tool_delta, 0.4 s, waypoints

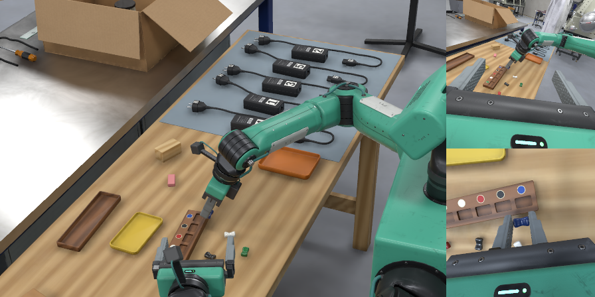R -84 1147 1429, -38 92 13, 33 0 94, 26. L -84 903 1022, 7 8 99, 100 -5 -6, 110. Camera 1207, -2 56 83, 100 4 0

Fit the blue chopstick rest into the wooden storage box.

R525509524501501496474 L500501500500500500500
